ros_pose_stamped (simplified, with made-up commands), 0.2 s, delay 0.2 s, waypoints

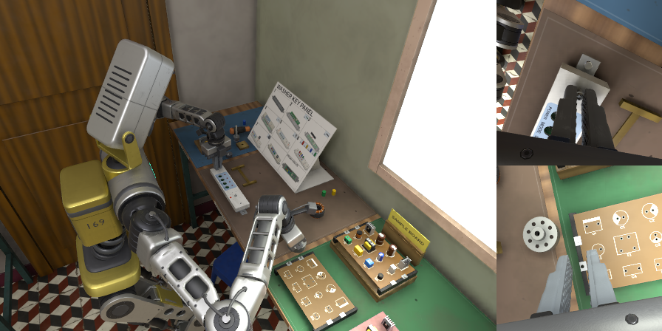R 427 -311 134, 43 0 -90, 0 -100 0, 17. L 391 204 46, 0 0 -100, 98 22 0, 7. Base. Camera 27 -795 932, 34 69 -64, 90 -45 0
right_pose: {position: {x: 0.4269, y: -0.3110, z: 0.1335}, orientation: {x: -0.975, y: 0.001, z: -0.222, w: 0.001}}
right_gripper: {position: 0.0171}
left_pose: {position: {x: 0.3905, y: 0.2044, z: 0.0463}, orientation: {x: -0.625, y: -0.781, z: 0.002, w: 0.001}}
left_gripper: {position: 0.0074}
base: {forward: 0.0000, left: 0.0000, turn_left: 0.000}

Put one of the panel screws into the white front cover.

right_pose: {position: {x: 0.4269, y: -0.3108, z: 0.1339}, orientation: {x: -0.975, y: -0.005, z: -0.221, w: 0.001}}
left_pose: {position: {x: 0.3904, y: 0.2043, z: 0.0409}, orientation: {x: -0.627, y: -0.779, z: 0.002, w: 0.002}}
left_gripper: {position: 0.0002}
